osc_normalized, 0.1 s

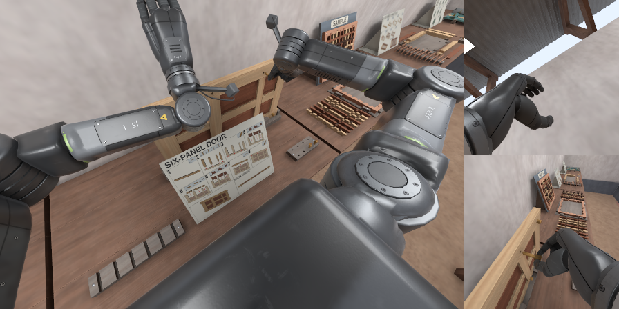R 452 -522 348, 56 1 -83, 1 -100 0, 4, tips 16 32 124, 16 58 125, 7 45 62, -10 43 56, -22 42 51. L 494 -178 560, 98 -18 1, 2 7 -100, 60, tips 15 -9 124, 21 -84 126, 4 -84 126, -12 -84 122, -27 -87 109. Base. Head -35 55. Camera 50 -43 672, 47 -33 -82, -57 -82 0

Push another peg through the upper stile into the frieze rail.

[0.013, 0.002, -0.002, 0.002, -0.005, 0.022, 1.00, 0.000, 0.000, 0.000, 0.000, 0.000, 0.000, 0.000, 0.000, 0.000, 0.000, 0.000, 0.000, 0.000, 0.000, 0.000, 0.000, 0.000, 0.000, 0.000, 0.000, 0.000, -0.26, 0.000, 0.000, 0.000, 0.000, 0.000, 0.000, 0.000, 0.000, 0.000, 0.000, 0.000, 0.000, 0.000, 0.000, 0.000, 0.000, 0.000, 0.000, 0.000, 0.000]
